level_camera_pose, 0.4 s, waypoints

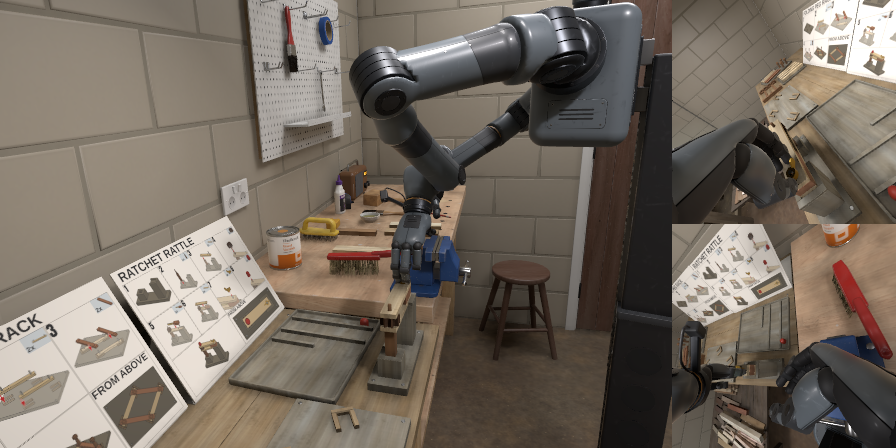R 224 329 1122, 12 29 -95, -67 73 14, 23, tips 17 27 123, 25 67 125, 6 67 124, -14 67 121. L 130 397 941, -2 100 -1, 35 1 94, 19, tips 17 -29 124, 25 -64 124, 6 -65 125, -13 -40 67. Base. Camera 538, -1 28 96, 100 5 0
R556582531512529405433573514023t500500500i500500500m500500500r500500500 L533599485498600499535501594019t500500500i500500500m500500500r500500500 B500500500

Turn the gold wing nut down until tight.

R556582531512529405433573514024t500501500r500501500 L533596486498600499471501596018t500500499i500500501
